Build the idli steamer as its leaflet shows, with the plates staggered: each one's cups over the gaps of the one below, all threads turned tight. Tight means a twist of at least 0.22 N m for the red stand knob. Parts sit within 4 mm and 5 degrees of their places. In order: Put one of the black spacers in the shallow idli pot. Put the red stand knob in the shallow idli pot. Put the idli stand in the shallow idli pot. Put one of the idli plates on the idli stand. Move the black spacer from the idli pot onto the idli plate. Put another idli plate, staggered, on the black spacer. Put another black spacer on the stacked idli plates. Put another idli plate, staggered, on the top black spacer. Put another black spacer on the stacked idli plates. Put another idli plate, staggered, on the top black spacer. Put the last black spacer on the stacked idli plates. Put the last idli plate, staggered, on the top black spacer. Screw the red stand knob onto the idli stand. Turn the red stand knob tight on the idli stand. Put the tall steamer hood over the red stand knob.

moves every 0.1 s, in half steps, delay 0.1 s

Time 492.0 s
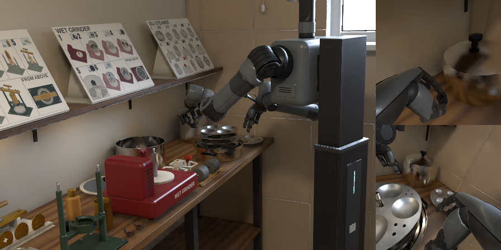C513 R566641821467594497502504600042t517503624i527588625m506535576r487540567e666623812 L504642860529593522574492434008t516470623i525436625m506456568r487459560e525602746

L592454429498526498500t501492499i499508498r500499497
L592454431498526498500t502492498i499508497m500500497
L592454431498528498500t502491498i499509497m500499498e491508442
L592454429498528498500r500500499e492504446
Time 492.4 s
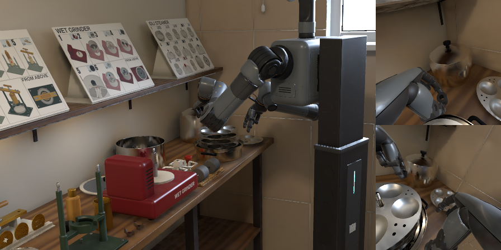C513 R566641821467594497502504600042t517503624i527588625m506535576r487540567e666623812 L524632845533593517561493421007t516470623i525436625m506456565r487458558e524608730

L592458425498528498500e496504449
L587462424498528498500
L544476426498530498500
L489488429498532498500
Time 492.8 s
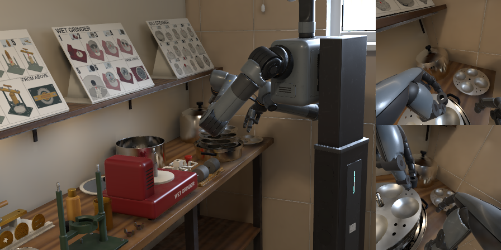C513 R566641821467594497502504600042t517503624i527588625m506535576r487540567e666623812 L543623828536593510543493410007t516470623i525437624m506455564r486458557e523609718

L447488447498528498500
L430482471500522498500
L447496488500514500500
L476516496
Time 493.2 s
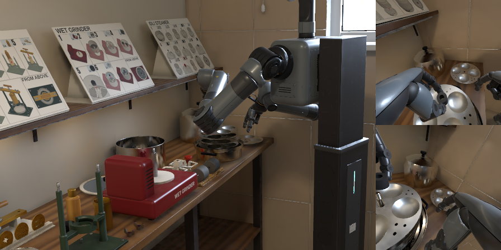C513 R566641821467594497502504600042t517503624i527588625m506535576r487540567e666623812 L532620818537593503526493404007t516470623i525437624m506455564r486458557e518604707

L494518501t502492498i499507498m500500499
L500508500t502495499i499504499m500500499
Lt502496499m500500502r500500501
Lm500501503r500501502
